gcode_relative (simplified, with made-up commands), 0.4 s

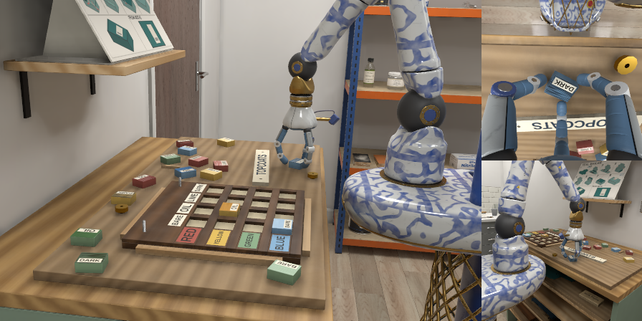R 348 -78 39, -2 1 -100, 48 88 0, 53, tips 0 -35 146, 30 17 146, -30 17 146. Base. Camera 334 1241 418, 12 -95 -28, -99 -14 3

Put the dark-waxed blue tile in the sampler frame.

G91 G1 X-0.2 Y-0.1 Z-0.3 A0.0 B0.0 C0.0 S41.5
M100 (thumb) 0.0 5.5 0.0
M100 (index) -5.1 -2.6 0.0
M100 (middle) 5.1 -2.6 0.0
